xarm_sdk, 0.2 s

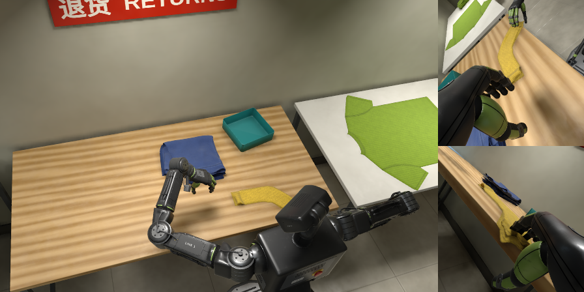R 268 -294 -12, 49 34 -81, 66 46 59, 84, tips 15 -1 125, 21 97 126, 4 98 125, -13 94 122, -27 95 107. L 479 187 184, 0 0 -100, 17 99 0, 59, tips 15 -10 125, 21 -84 125, 4 -84 125, -13 -85 121, -28 -87 110. Base. Camera -410 591 1673, 57 -30 -77, -38 -92 8
right.set_servo_cartesian([267.6, -293.7, -12.1, 143.8, 0.1, 124.8])
right.set_gripper_position(742)
right.move_thumb(15.1, -1.2, 124.8)
right.move_index(20.7, 97.2, 125.7)
right.move_middle(4.0, 98.0, 125.2)
right.move_ring(-12.8, 94.0, 121.8)
right.move_little(-27.5, 94.6, 107.2)
left.set_servo_cartesian([479.0, 187.4, 184.0, -179.8, 0.2, 170.2])
left.set_gripper_position(526)
left.move_thumb(14.8, -9.7, 124.7)
left.move_index(21.3, -84.0, 125.5)
left.move_middle(4.0, -84.2, 125.4)
left.move_ring(-12.7, -84.9, 121.4)
left.move_little(-27.7, -86.7, 109.7)
base.move(0.0, 0.0, 0.0)

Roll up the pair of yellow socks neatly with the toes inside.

right.set_servo_cartesian([264.1, -295.9, -16.2, 138.5, 0.1, 124.8])
right.set_gripper_position(722)
right.move_thumb(15.1, -2.2, 124.8)
right.move_index(20.7, 96.2, 125.7)
right.move_middle(4.0, 97.0, 125.2)
right.move_ring(-12.8, 93.0, 121.8)
right.move_little(-27.5, 95.6, 107.2)
left.set_servo_cartesian([479.1, 187.5, 183.9, -179.8, 0.2, 170.2])
left.set_gripper_position(527)
left.move_thumb(14.6, -9.5, 124.6)
left.move_index(21.2, -83.4, 125.5)
left.move_middle(4.1, -83.7, 125.5)
left.move_ring(-12.6, -85.1, 121.4)
left.move_little(-27.7, -86.2, 109.7)
